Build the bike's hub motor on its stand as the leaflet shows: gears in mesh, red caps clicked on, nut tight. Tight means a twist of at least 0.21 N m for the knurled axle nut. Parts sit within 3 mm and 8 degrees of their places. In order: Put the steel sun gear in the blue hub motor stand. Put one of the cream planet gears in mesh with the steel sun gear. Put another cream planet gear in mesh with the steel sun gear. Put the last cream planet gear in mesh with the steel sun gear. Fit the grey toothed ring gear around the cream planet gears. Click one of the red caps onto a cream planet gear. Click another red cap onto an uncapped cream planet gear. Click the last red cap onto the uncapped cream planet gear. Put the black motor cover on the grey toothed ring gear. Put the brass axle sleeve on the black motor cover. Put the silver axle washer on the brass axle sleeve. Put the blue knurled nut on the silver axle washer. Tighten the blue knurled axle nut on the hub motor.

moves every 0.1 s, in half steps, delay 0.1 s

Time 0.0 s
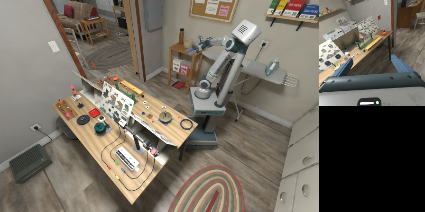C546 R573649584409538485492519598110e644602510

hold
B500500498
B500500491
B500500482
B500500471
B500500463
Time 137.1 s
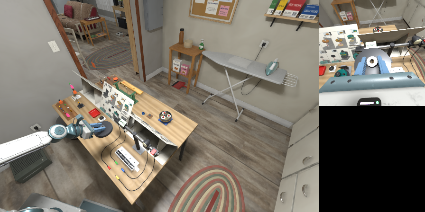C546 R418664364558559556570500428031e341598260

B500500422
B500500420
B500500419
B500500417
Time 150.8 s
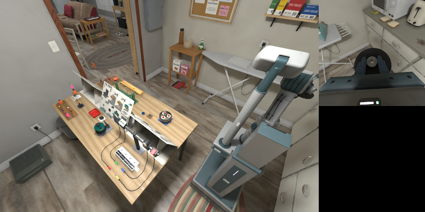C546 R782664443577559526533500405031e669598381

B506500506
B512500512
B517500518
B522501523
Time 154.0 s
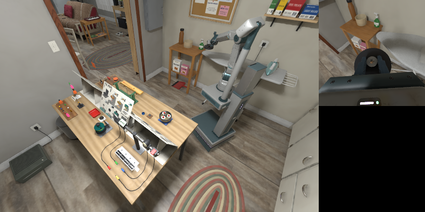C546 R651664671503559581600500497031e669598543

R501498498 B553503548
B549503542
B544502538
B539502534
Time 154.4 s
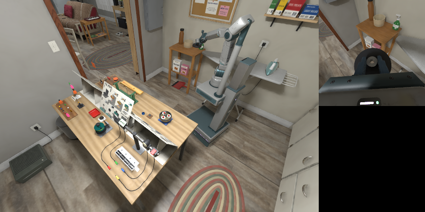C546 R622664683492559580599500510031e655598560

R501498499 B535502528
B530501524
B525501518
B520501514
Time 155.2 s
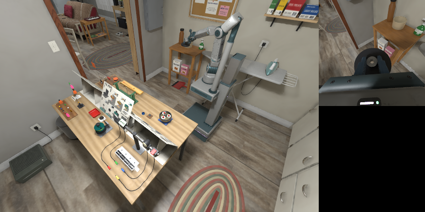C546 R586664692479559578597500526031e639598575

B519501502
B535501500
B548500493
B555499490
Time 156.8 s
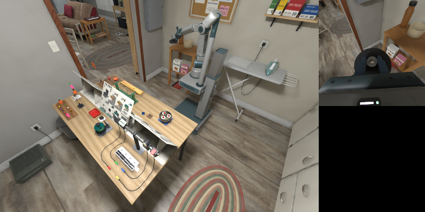C546 R547663717474559577595500532031e608598604

B518500550
B520500557
B522500562
B524500567
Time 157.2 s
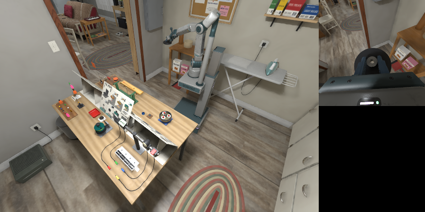C546 R525664709463559572589500545031e601598606

B525501573
R499498498 B526501578
B528501582
B529502584
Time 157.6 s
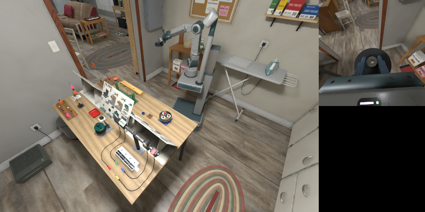C546 R496664692450559563578500562031e592598607

B530502588
B530502589
B531502589
B531502590
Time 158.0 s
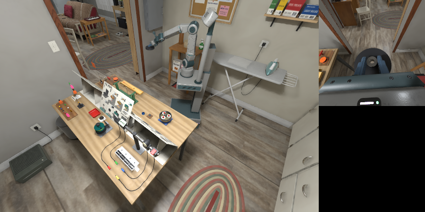C546 R467664665436559549561500579031e581598605

R500500498 B531502589
B530503588
B530503586
B529503583
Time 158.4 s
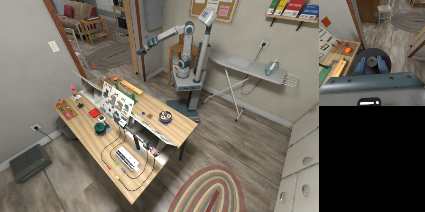C546 R445664630425559531539500592031e570598601

B528502578
B526502574
B525502570
B523502565
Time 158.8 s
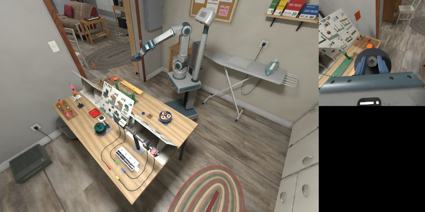C546 R433664594420559513516500599031e562598595

B521502559
R501498503 B519502552
B517501546
B515501538
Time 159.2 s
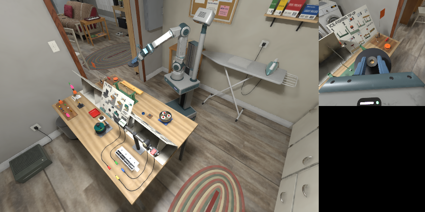C546 R431664564419559498498500600031e557598589

B512501532
B509501526
B507501519
R500498503 B504501511
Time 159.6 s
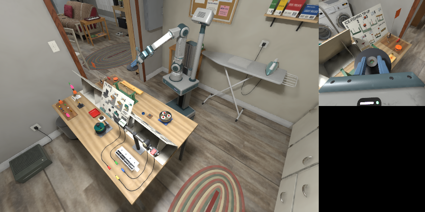C546 R431664549420559491489500599031e554598585

R497500503
hold
hold
hold
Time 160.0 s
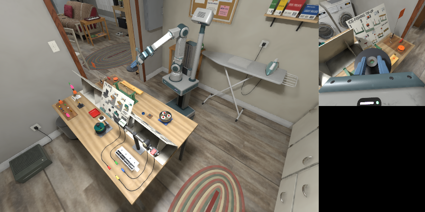C546 R431664545420559489486500599031e553598584

hold
R504500498 B500500500
R515506487500496500500
R530514473500490500500
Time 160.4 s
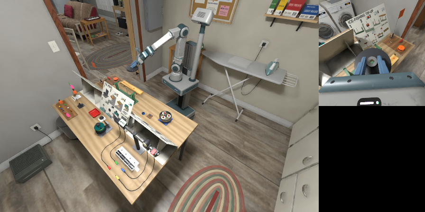C546 R431664545420559489486500599031e554598584

R550522454500484500500
R568530441500478500500
R576534432500476500500
R578536430500476500500
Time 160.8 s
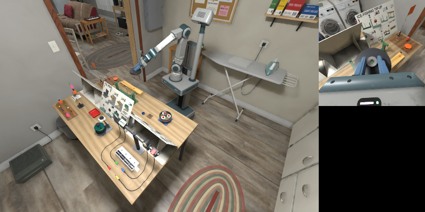C546 R441668536422559480475500597031e559598583

R578538430501476499500
R578538430501476499500
R578536430500476500500
R579538432500476500500
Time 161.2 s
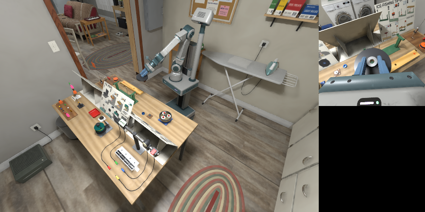C546 R456675523426559468460500592031e567600580

R579538432500474500500
R579536432499474499500
R579536432500476497500
R579536432501476499500
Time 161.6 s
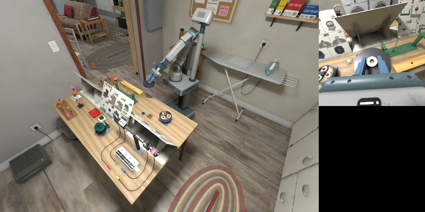C546 R475684506434559454442500582031e576603574

R579536432500476500500
R581536433500476500500
R581536433500476500500
R578536433499474499500
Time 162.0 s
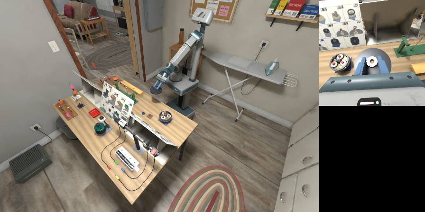C546 R490691493442559444431500572031e583607567

R578536433500474497500
R579536434501476499500
R579534434500476500500
R577532437500478500500e524526471
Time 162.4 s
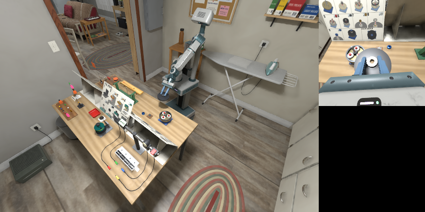C546 R507699478454560435419500558031e590613560

R560526452499482499500e515518478
R540516469499486499500e509514484
R519508485
hold
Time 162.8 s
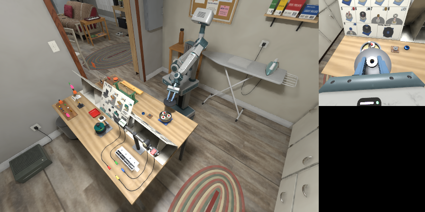C546 R522706465464560428410500545031e594618555

R500498500
hold
R499498499
R489498482
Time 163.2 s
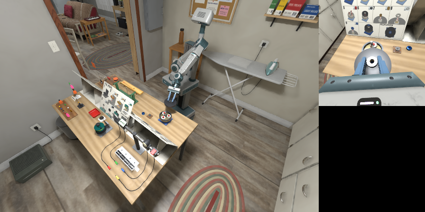C546 R523706465465560428410500544031e595618554

R479498461
R471498443
R466496433
R465494429
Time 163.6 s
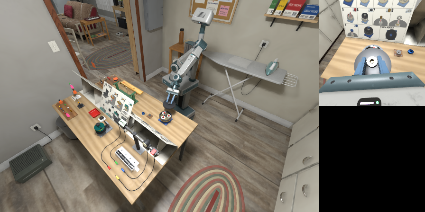C546 R519706457465560428410500544031e590619549

R466496431
R474500446
R482502464
R492502482
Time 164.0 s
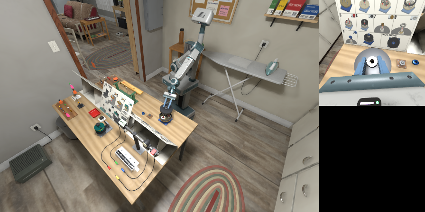C546 R512706444465560428410500544031e581621539

R497500494
hold
hold
hold
R500502500
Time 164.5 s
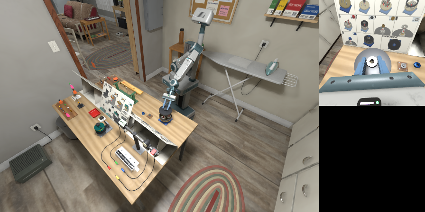C546 R510707441465560428410500544031e580622537

R500508500
R500510500
R500510500e498504493
R500508500e497504494
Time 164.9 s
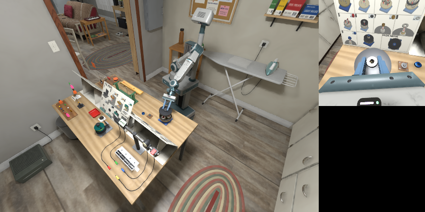C546 R510708440465560428410500544031e581623536

R499508501e501506496
R500506500e504508496
R499504501
R499502501
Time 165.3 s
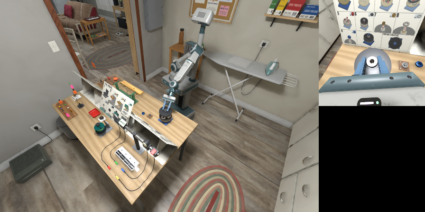C546 R510710440465560428410500544031e581624535

hold
hold
R501522501
R501544501
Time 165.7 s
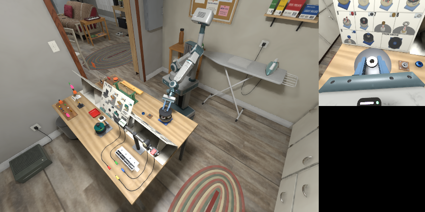C546 R510710440465560428410500544031e581625534

R502562504
R499566501
R499572501
R497506492500500500500
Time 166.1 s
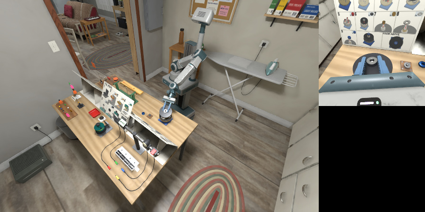C546 R510714440464554424410502543031e588633529

hold
hold
hold
hold
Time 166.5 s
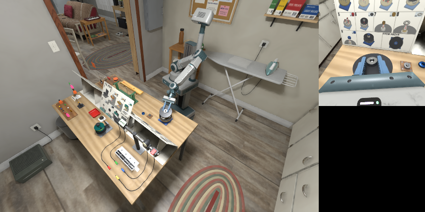C546 R510714440464555424410501543031e589634530

hold
R497506494
R498504496
hold
R499502499
R500502500
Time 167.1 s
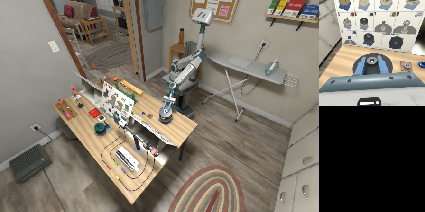C546 R510714440464555424410501543031e589633530

R500502500500500500508
hold
hold
R500502503
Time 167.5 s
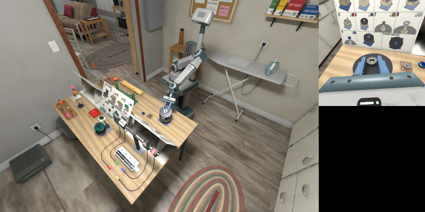C546 R510714440464554424410501543031e590634530

R500504503
R502504504
R502506507
R503506508
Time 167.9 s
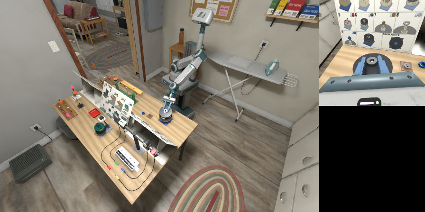C546 R510713440464554424410501543031e590634530

hold
hold
R503506508504500498509
hold
R505506510
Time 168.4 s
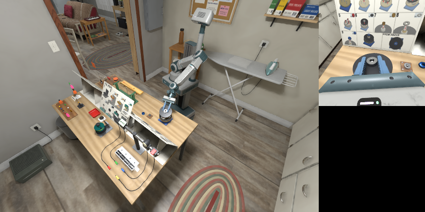C546 R511713440464553423410501543031e591634530

hold
hold
hold
hold
R503506511
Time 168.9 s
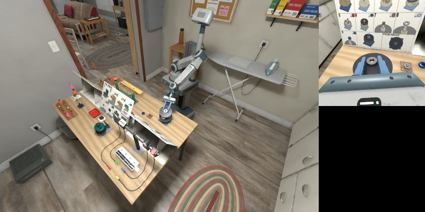C546 R511713440464553423410501543031e591634530

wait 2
R505506510504500498490
R503504506
R502504504501496499500
R503502503496486502500
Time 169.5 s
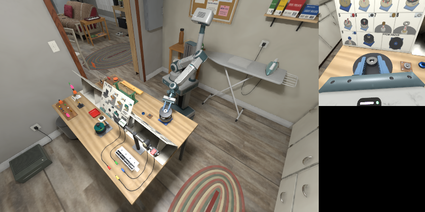C546 R511713440464553424410501543031e591634530

R503502503490478505500
R503502503487474505500
R503502503486474503500
R502502504486474503500
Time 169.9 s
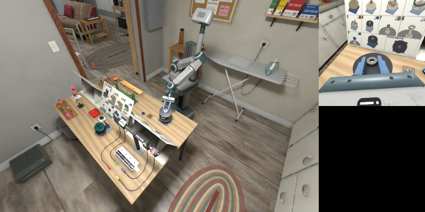C546 R511713441474547416405501530031e591638527

R502500504486474503500
R502500504486474503500
R502498504485476502500
R502498504486474501500
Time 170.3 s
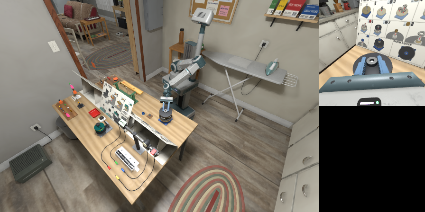C546 R512714441490537408401501511031e586643520

R502496504484474499500
R500496503484474499500
R500498503487478499500
hold
